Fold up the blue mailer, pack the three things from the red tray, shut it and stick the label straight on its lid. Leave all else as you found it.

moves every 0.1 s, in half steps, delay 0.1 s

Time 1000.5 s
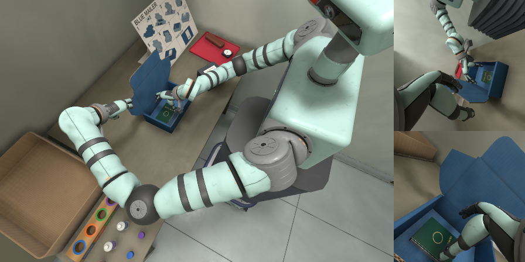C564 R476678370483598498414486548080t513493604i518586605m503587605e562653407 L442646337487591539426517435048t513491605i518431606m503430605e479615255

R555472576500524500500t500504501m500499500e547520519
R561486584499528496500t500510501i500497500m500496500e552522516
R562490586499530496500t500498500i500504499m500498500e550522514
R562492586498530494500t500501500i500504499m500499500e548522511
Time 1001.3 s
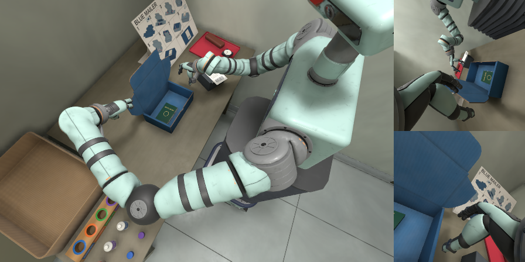C564 R501671406486599503440489579055t513510606i517576607m503580605e585662413 L442646337487591539426517435048t513491605i518431606m503430605e479615255

R565498584499536496500e539514493
R565500579498536497500m500504500e535512491
R563502576498538497500e529512490
R560504573499538496500e524510489
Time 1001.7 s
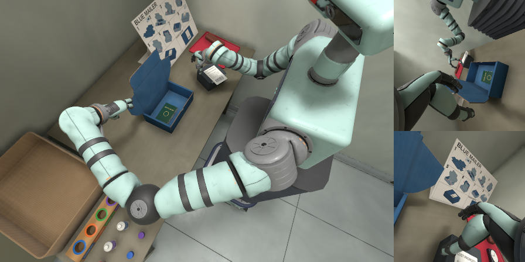C564 R514670424489599504463492593074t513497604i517583605m503583605e594665411 L442646337487591539426517435048t513491605i518431606m503430605e479615255

R558506569501538497500e521508488
R557506568499538498500e518506491
R557506563499538498500e513506491
R555508562499538498500e509506492
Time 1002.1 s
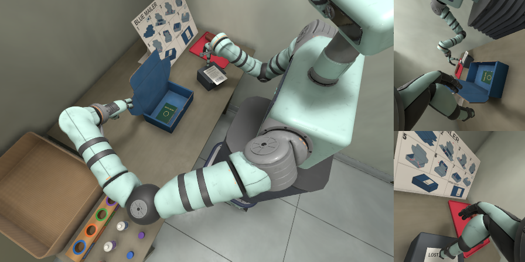C564 R527672439491599506491494599075t513495604i517583605m503584605e598667409 L442646337487591539426517435048t513491605i518431606m503430605e479615255

R554508560497538499500e507504493
R553508558499538498500
R553508558499536498500
R553508558500536500500
